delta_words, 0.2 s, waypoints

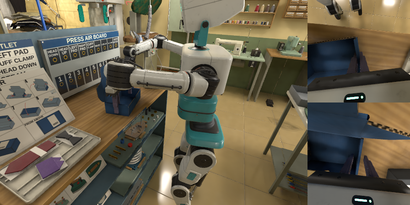R -141 473 1005, 0 100 0, 21 0 98, 40. L -194 496 781, 0 100 0, -20 0 -98, 9. Base. Camera 525, 1 49 87, 100 -3 0

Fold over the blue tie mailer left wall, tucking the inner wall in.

R right 15 up 53 near 16 tipnear 4 cw 7 tipright 2 close 9 L down 2 near 1 tipaway 0 close 8 B500500500
